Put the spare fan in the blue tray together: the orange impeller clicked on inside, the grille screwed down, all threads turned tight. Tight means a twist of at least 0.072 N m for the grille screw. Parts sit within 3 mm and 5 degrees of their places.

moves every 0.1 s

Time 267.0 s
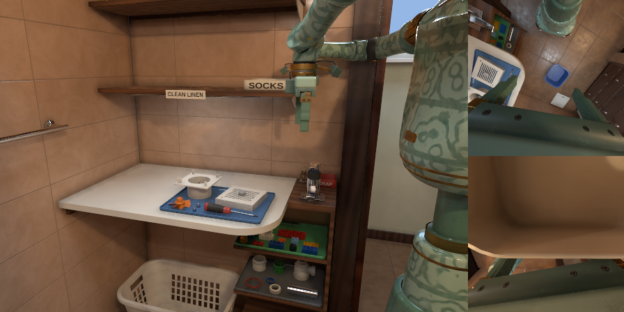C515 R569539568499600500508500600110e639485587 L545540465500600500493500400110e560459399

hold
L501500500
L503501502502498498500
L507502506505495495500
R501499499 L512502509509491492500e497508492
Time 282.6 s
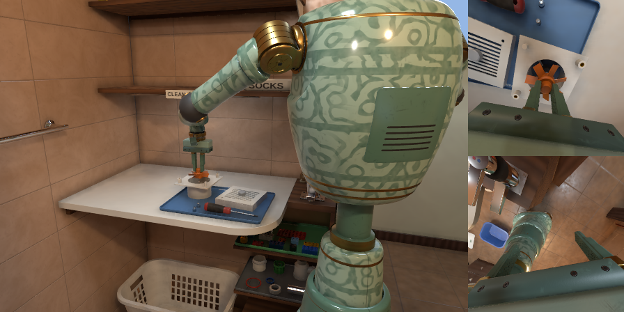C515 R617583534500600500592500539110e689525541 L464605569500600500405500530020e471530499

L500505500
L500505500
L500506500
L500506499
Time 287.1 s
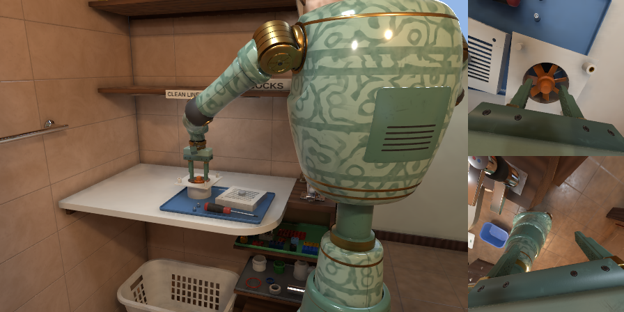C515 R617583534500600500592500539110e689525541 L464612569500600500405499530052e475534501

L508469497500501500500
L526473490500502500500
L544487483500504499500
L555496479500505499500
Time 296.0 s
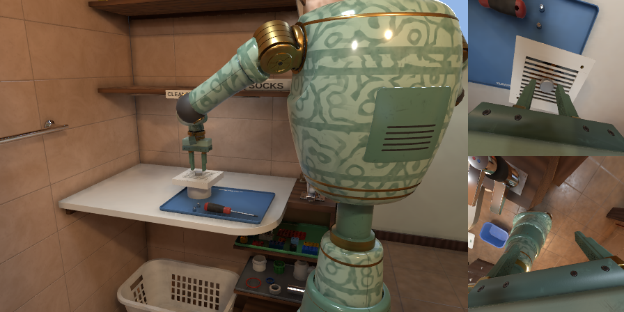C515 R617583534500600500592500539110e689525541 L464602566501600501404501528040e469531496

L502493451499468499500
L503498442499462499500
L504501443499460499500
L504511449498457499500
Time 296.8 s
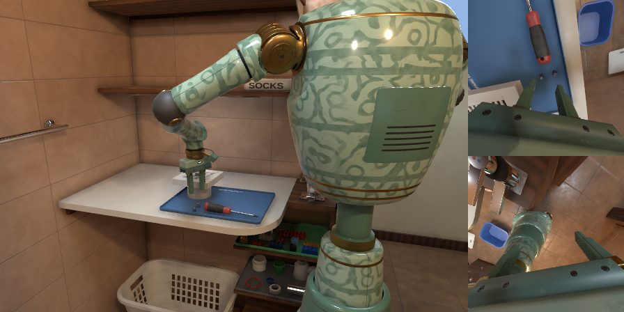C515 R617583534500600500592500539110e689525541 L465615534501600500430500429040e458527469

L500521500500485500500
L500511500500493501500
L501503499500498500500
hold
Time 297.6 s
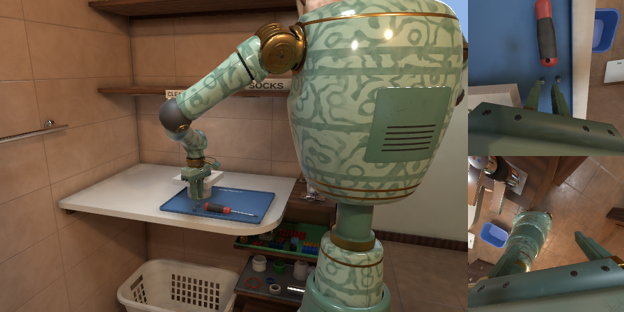C515 R617583534500600500592500539110e689525541 L465622536500600500437500422022e461533472

L501514506
L501513504
L500510502
L500505500
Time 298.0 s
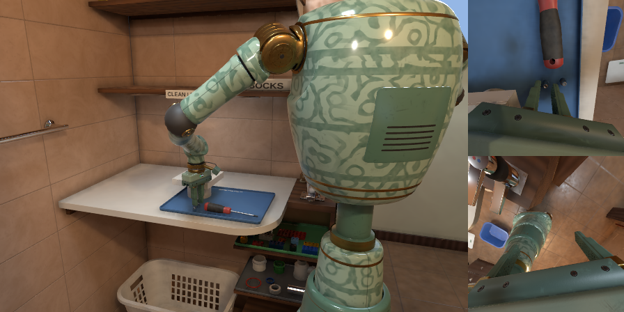C515 R617583534500600500592500539110e689525541 L465627537500600500437500422022e464536474

hold
hold
hold
L500500500500500500478
hold
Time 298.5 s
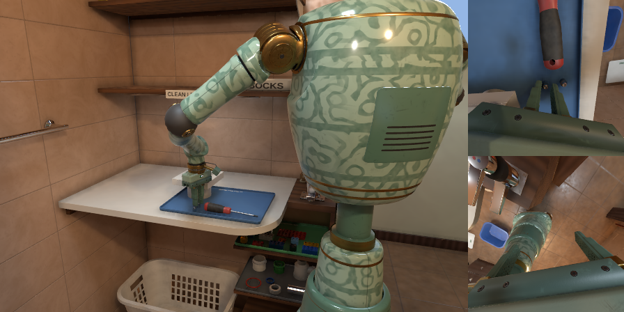C515 R617583534500600500592500539110e689525541 L466627537500600500437500422008e465536474

hold
hold
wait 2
L500480500500497500500
L500459500500493500500
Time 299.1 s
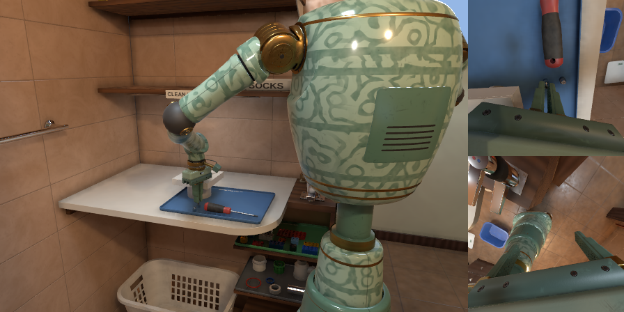C515 R617583534500600500592500539110e689525541 L466622537500600500440500420008e463535474

L501444501500481500500
L504443506500469499500
L511459526500462499500
L519480547499460499500
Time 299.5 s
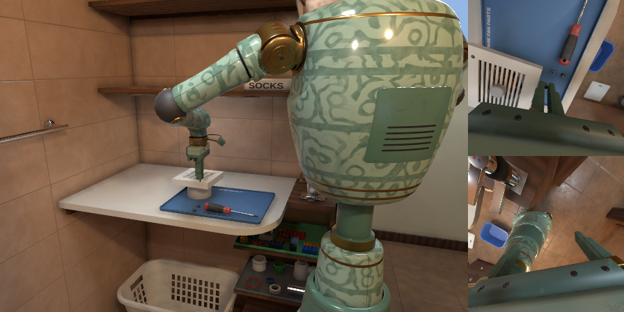C515 R617583533500600500592500539110e689524541 L469603544500600500481500402008e458527473

L524495558499462499500
L525501560500464500500
L522502553501469501500
L519502545501474501500
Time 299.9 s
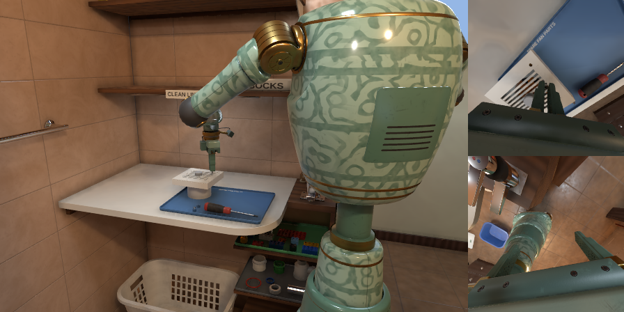C515 R617583534500600500592500539110e689525541 L479603568500600499531499405008e471533496

L514502534501480500500
L511501525501485500500
L505500514501492501500
L502500504
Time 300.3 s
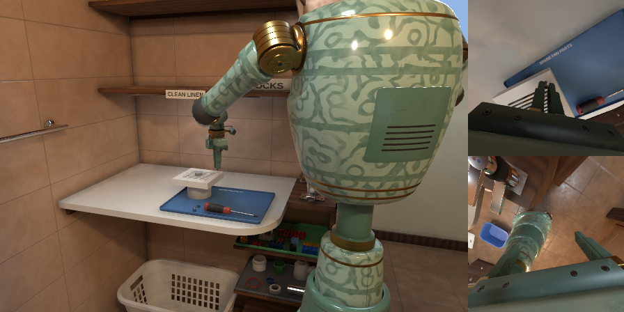C515 R617583534500600500592500539110e689525541 L482604577499600500547500412008e479534506

L500500500501500500500
hold
hold
hold
L499501499
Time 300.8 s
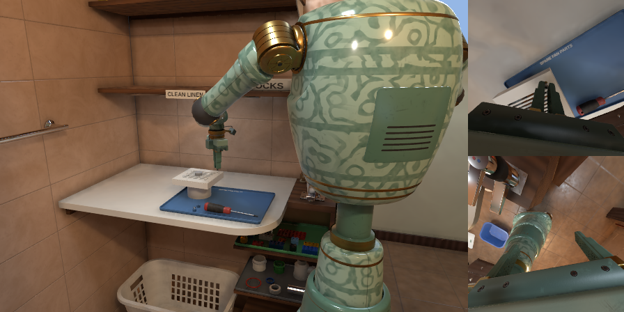C515 R617583534500600500592500539110e689525541 L482604577500600500547501412008e479534506

L498503499
L499505499
L500506500
L500506500
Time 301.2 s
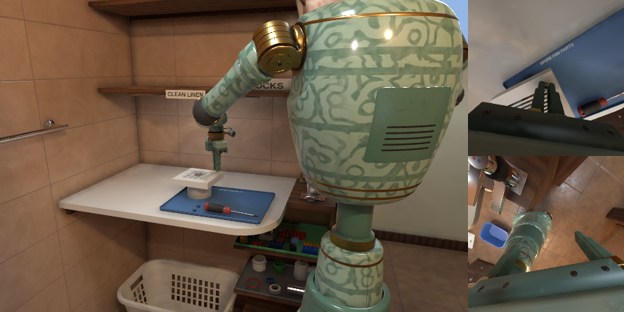C515 R617583534500600500592500539110e689525541 L482606577500600500547500412008e480535506

L500505500
L500505500
L500500499
L499499499
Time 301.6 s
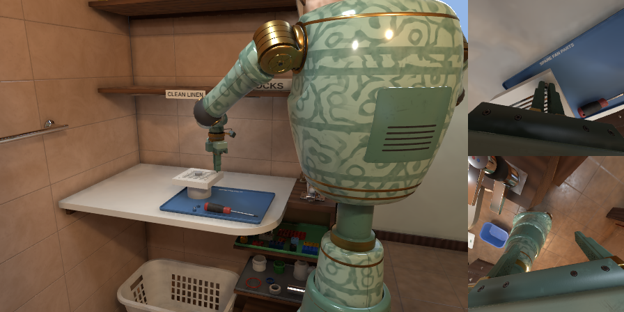C515 R617583534500600500592500539110e689525541 L482606577499600500547501412008e480535507

hold
hold
hold
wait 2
L501499499
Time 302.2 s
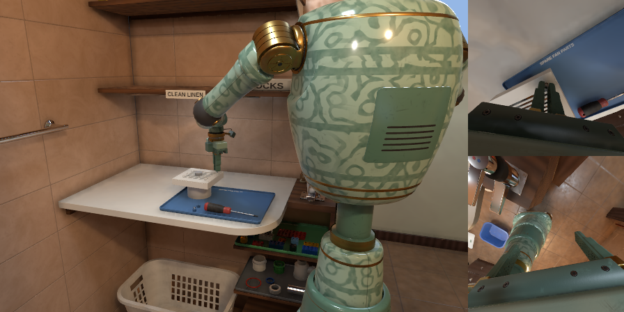C515 R617583534500600500592500539110e689525541 L482606577500600500547500412008e480535507

hold
L501500499
L500502499
L500504499
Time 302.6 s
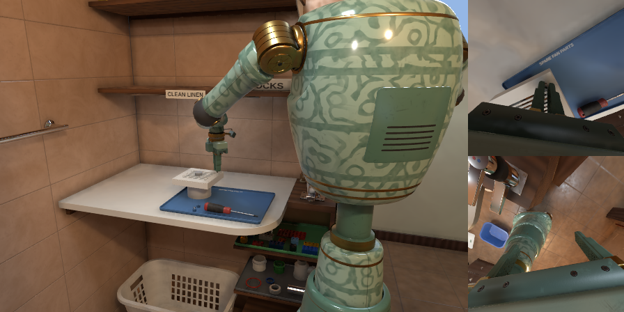C515 R617583534500600500592500539110e689525541 L482607577500600500547501412008e480535506

L500505499
L500506499
L500499499
L499499499
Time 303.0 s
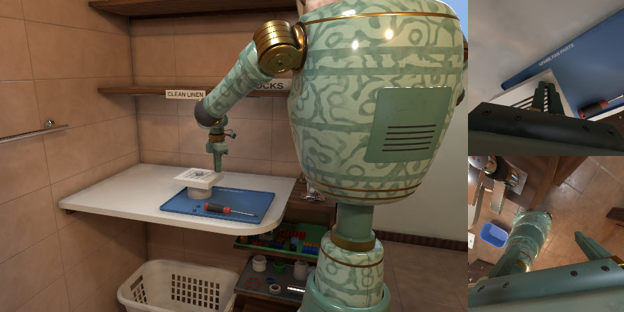C515 R617583534500600500592500539110e689525541 L482608577500600500547501412008e481535506

hold
hold
hold
hold
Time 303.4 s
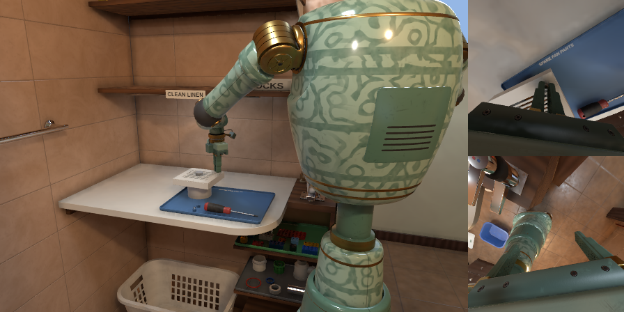C515 R617583534500600500592500539110e689525541 L482608577500600501547501412008e480535506

L499500500500524500504
L499500500500548501500
L499500499500557501500
L499500499500559501500
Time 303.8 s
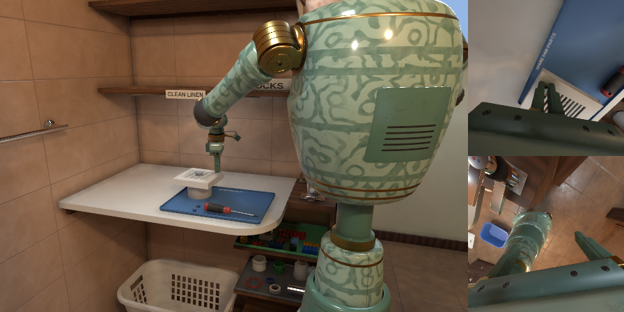C515 R617583534500600500592500539110e689525541 L482608577500600500483501401008e480535506

L499499499500559501500
L499500499500559502500
L499500499500558501500
L499500499500558501500
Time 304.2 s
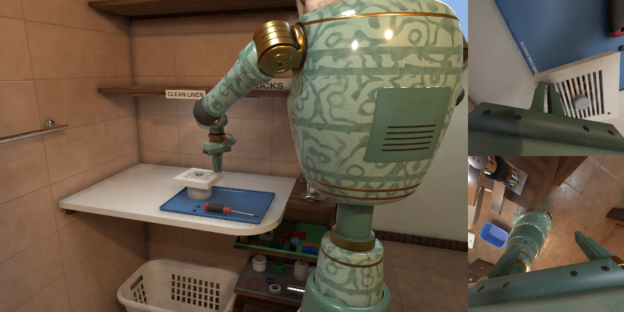C515 R617583534500600500592500539110e689525541 L482608577500600500414500450008e480535507

L499499499500559501500
L499500500500559502500
L499500500500559502500
L499500499500559501500
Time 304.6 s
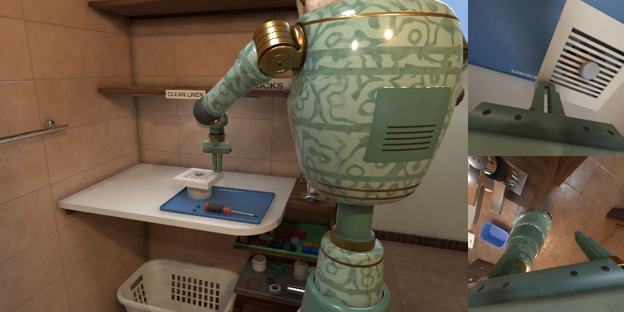C515 R617583534500600500592500539110e689525541 L482608577500600500406500534008e480534507

L499499499500558501500
L499500499501559501500
L499500500501559501500
L499500499500559501500e498496502
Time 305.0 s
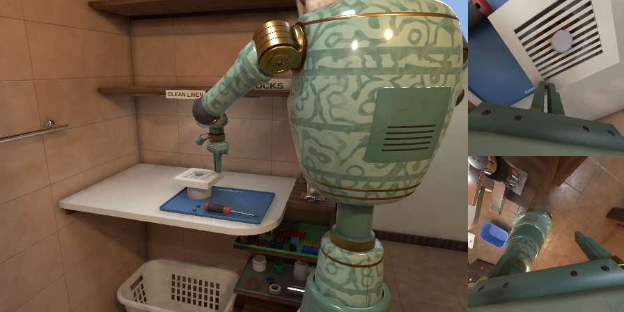C515 R617583534500600500592500539110e689525541 L482608577500600500465500594008e479534507

L499500499500559502500
L499500499500559501500
L499499500500559501500
L499499500501558501500
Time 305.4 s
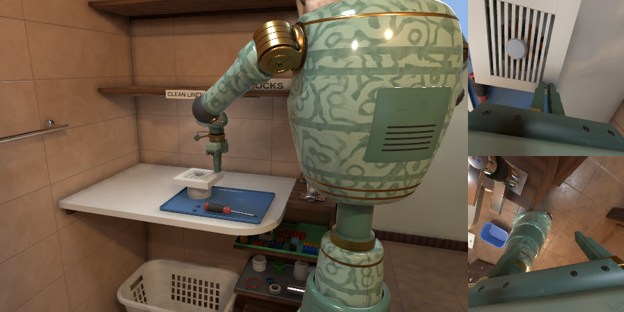C515 R617583534500600500592500539110e689524541 L482608577500600500549500587008e479533507

L499499500501558501500
L499500499500559501500
L499500500500558501500
L499499500500559501500
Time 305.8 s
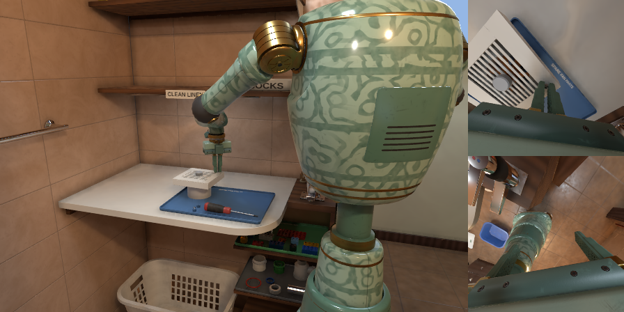C515 R617583534500600500592500539110e689524541 L482608577500600500598500519008e479533507

L500499499501559501500
L500499499501554501500
L500499499500535500500
L500499500500513500500
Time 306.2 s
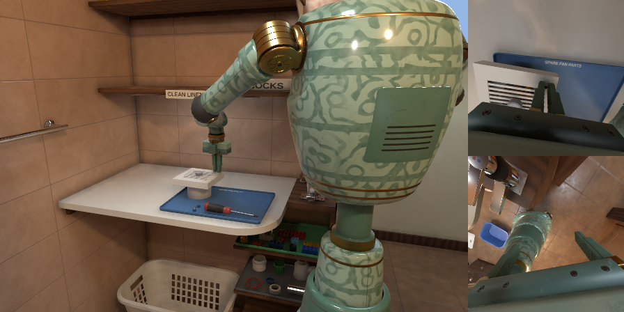C515 R617583534500600500592500539110e689524541 L482608577500600500590500457008e479532507

hold
hold
L500499500500475500510
L500499500500450499508
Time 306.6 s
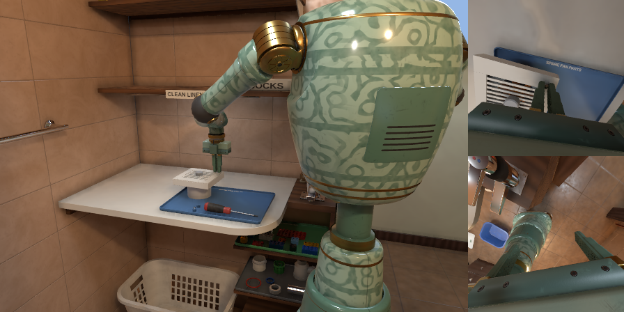C515 R617583534500600500592500539110e689524541 L482608577500600500598500480018e479532507

L500499499500440499500e498498501
L500500499499440499500
L500500500499439499500
L501500500500439499500
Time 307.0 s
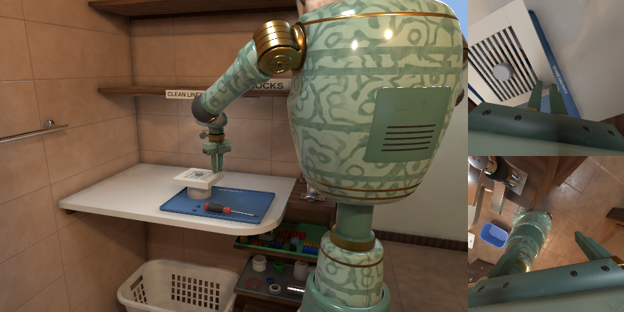C515 R617583534500600500592500539110e689525541 L482608577500600500577500564016e479532508

L500499499500439500500
L500499499500439500500
L500499500500439499500
L500500500500439499500
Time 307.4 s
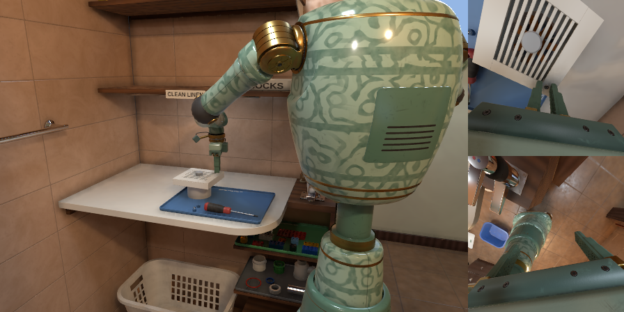C515 R617583534500600500592500539110e689525541 L482607577500600501498499600016e479533507

L500500500499439499500
L501500500499440499500
L501499500500440499500
L500500499500439499500
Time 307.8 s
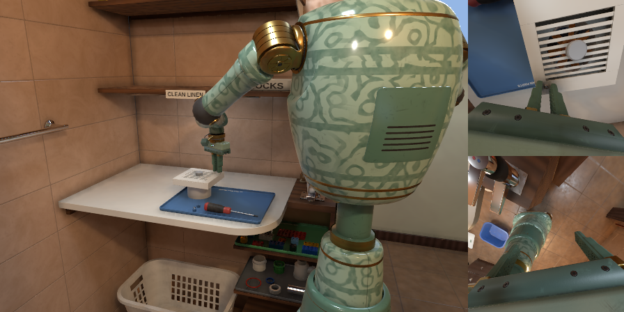C515 R617583534500600500592500539110e689525541 L482608577500600500421500561016e480534507

L499500499500439499500e499499500
L500499500500439499500
L500499500500439499500
L501500499499439499500
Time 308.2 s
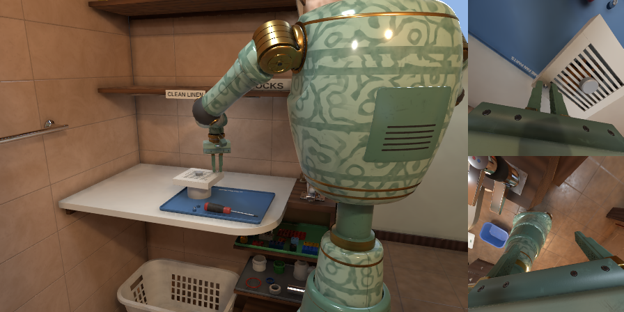C515 R617583534500600500592500539110e689524541 L482608577500600500403500476016e480534507

L500500499499439499500
L500499500500439499500
L500499500500439500500
L500499500500439499500
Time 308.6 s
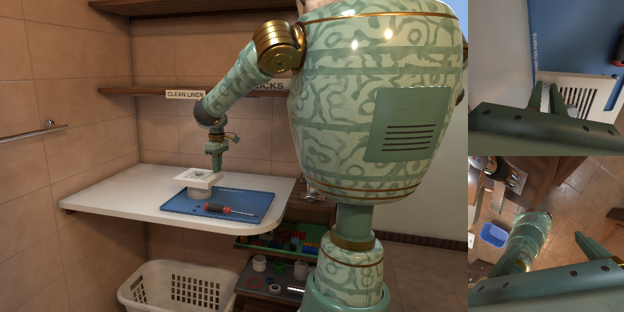C515 R617583534500600500592500539110e689524541 L482607577500600500459500409016e480535507

L500500499500439499500
L500500499500440499500e499500500
L500500500500440499500
L499499500500443499500
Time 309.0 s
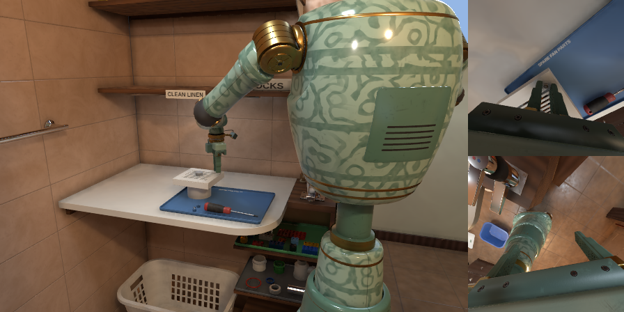C515 R617583534500600500592500539110e689524541 L482608577500600500545500411016e481535506

L500500499500465500500
L500499500500487500500
hold
L500499500500500500500
hold
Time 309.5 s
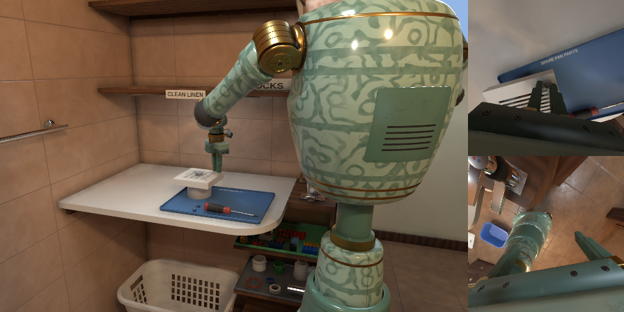C515 R617583534500600500592500539110e689524541 L482607577500600500563500422016e481535506

L500500499500504500491
L500500499500525500500
L501500500500548501500
L501500500500558501500
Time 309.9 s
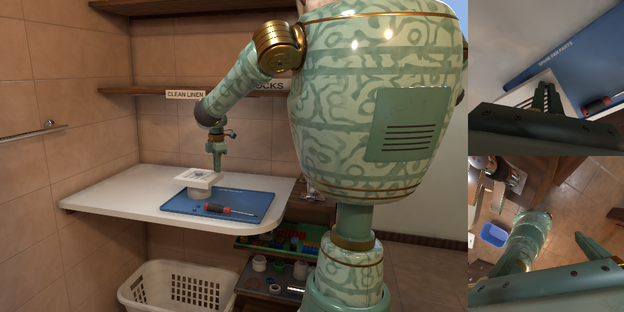C515 R617583534500600500592500539110e689524541 L482607577500600500531500405008e481535506

L501500499500560501497
L500500499500561501500
L500500499500560501500
L500500499500561501500
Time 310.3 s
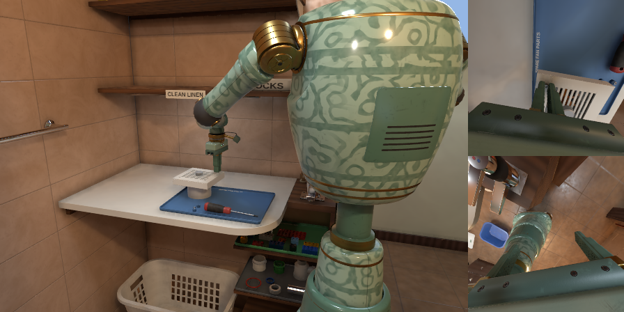C515 R617583534500600500592500539110e689524541 L482607577499600500446500416007e480535507

L499500499500561501500
L499500499500560501500
L499500499500560501500
L499500499500561501500
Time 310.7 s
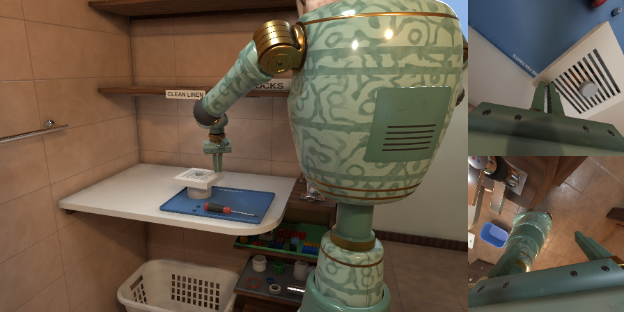C515 R617583534500600500592500539110e689524541 L483608577500600501401500490007e480534507

L498500499500560501500
L498500500500560501500e498496502
L498500500500561502500
L498500499500561502500
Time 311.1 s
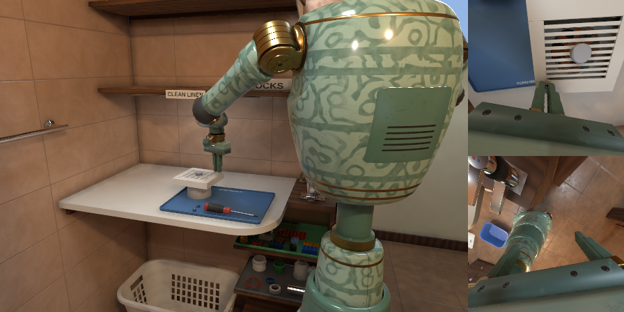C515 R617583534500600500592500539110e689525541 L483608577500600500430500572007e479533507

L498500499500560501500
L498500499501560501500
L498500499501560501500
L498500499500560502500
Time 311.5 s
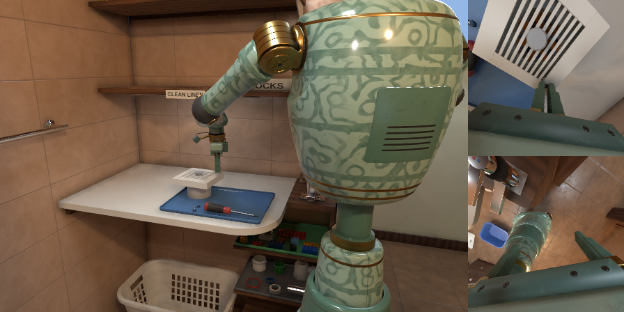C515 R617583534500600500592500539110e689525541 L483608577501600500512500599007e479533507

L498500500500561502500
L498500500501561501500
L499500500501560501500
L499500500501560501500
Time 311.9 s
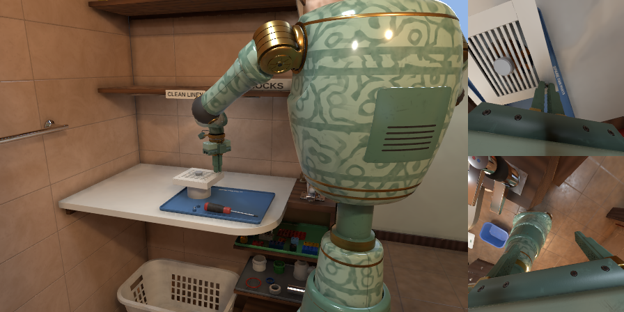C515 R617583534500600500592500539110e689525541 L482608577500600500585500553007e479533507

L499500500501561501500
L499500500500560501500
L500500500500556501500
L500500500501536501500
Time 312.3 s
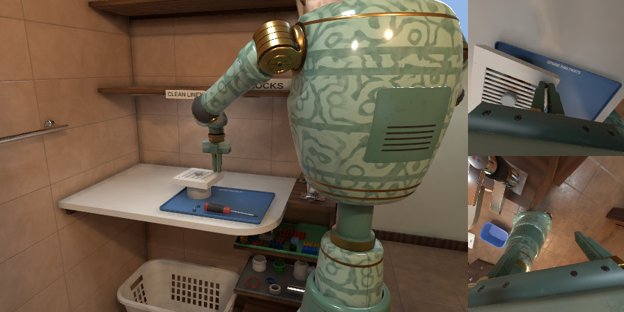C515 R617583534500600500592500539110e689525541 L482608577500600500595500469007e479533507

hold
L500500500500502500500
hold
hold
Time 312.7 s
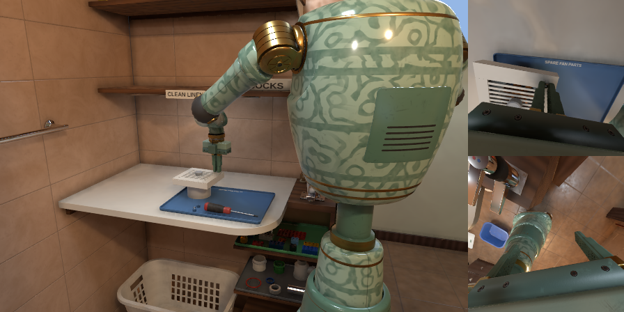C515 R617583534500600500592500539110e689525541 L482608577500600500591500458007e479533507

L500500500500475500509e499497501
L500500500500450499500
L500501500500440499500
L501500500500439499500
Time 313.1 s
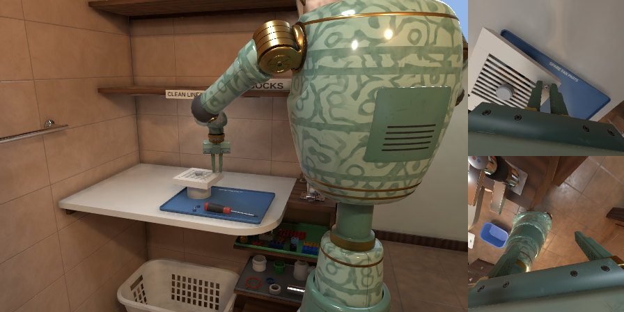C515 R617583534500600500592500539110e689524541 L482608577500600500599500514016e479532507

L500499499500439500500
L500499499499440500500
L500500500500439499500
L500500500500439499500
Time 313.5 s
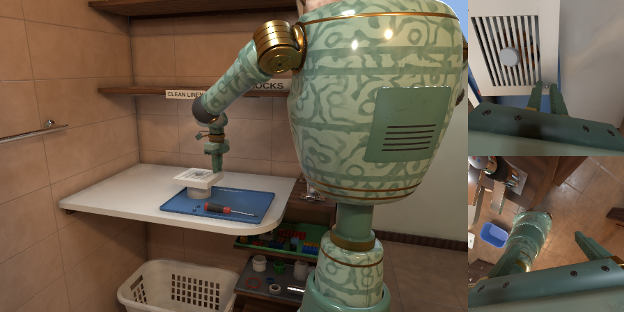C515 R617583534500600500592500539110e689524541 L482608577500600500551500586016e479533507

L500500500500439499500
L501499500500439499500
L501499499500439499500e499499501
L500500499499439499500
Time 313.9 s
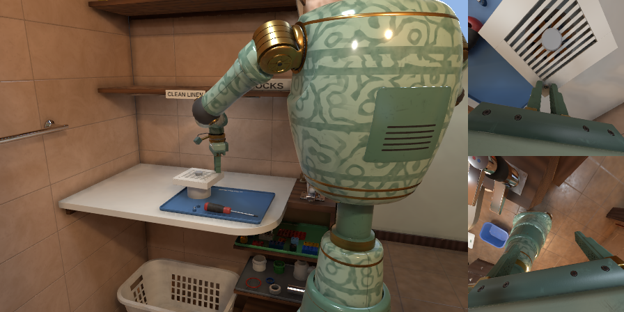C515 R617583534500600500592500539110e689524541 L482608577500600500464499593016e479533507

L499500500500439499500
L500500500500440499500
L500499500500439499500
L500499499499440499500
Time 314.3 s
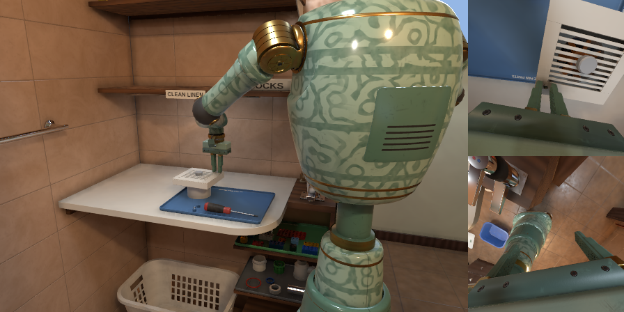C515 R617583534500600500592500539110e689524541 L482608577500600501404500529016e480534507

L501500499499440499500
L501500500500439499500
L500499500500439499500e499500500
L500499500500439499500
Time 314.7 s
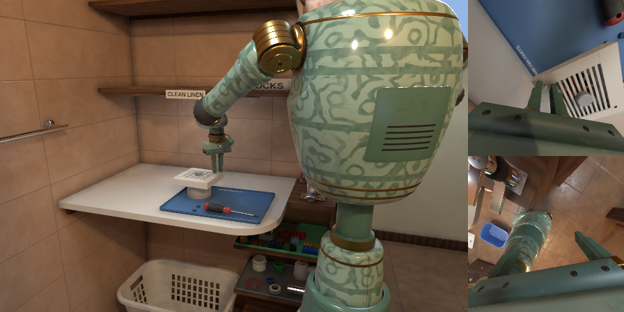C515 R617583534500600500592500539110e689524541 L482608577500600500417500444016e480534507

L500499500500439499500
L500500499500439499500
L500500499500440499500
L500500500499440499500
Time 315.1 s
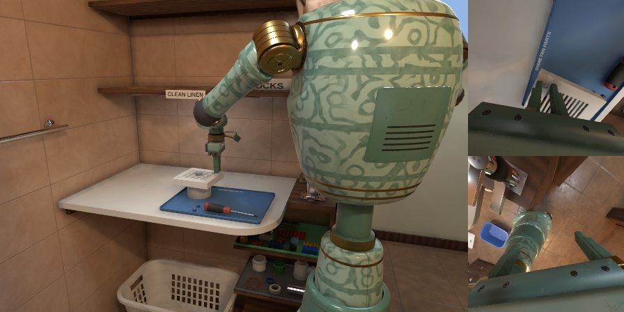C515 R617583534500600500592500539110e689524541 L482608577500600501493501400016e480535506

L500500500499440499500
L500499500500443500500e499500500
L500499499500464500500
L500499499500486500500
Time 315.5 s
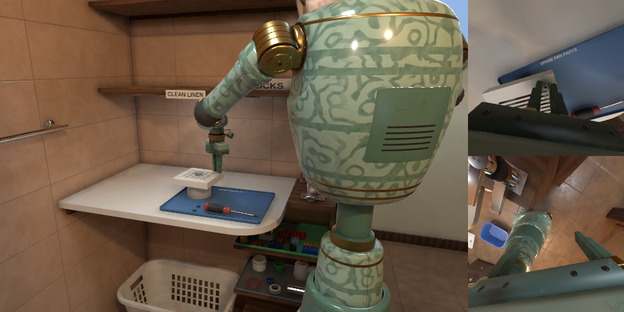C515 R617583534500600500592500539110e689525541 L482608577500600500562500422016e481535506

hold
L500500500
hold
L500499500500505500490
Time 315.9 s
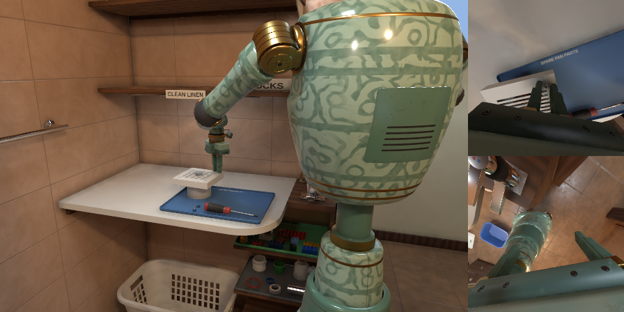C515 R617583534500600500592500539110e689525541 L482608577500600500563500423016e481535507

L500499500500525500500
L500500500500547501500
L500500499501559501500
L500500499501560501500
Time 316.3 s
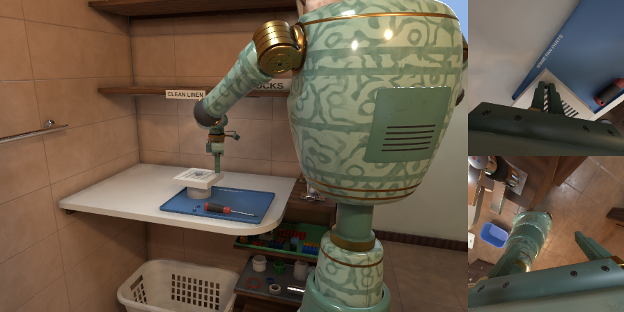C515 R617583534500600500592500539110e689525541 L482608577500600501500501400008e480535506

L500500499500561501500
L499500499500561501500
L500500500500560501497
L500500500500561501500
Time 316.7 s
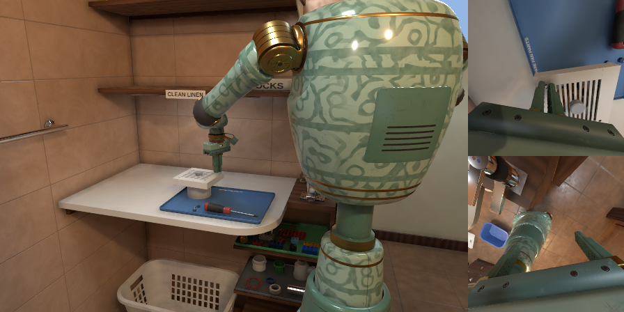C515 R617583534500600500592500539110e689525541 L482608577500600501422500437008e480535506

L500500500500561501500
L499500499500561501500
L499500499500561501500
L499500499500560502500
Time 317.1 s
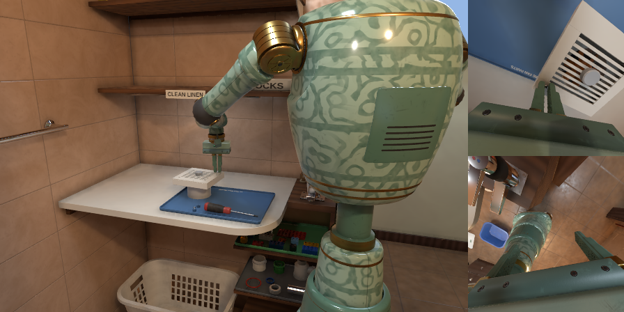C515 R617583534500600500592500539110e689525541 L482608577500600500403500522008e480534507

L500500499500560502500
L500500500500561501500
L500500500500560501500e498496502
L500500500501561501500
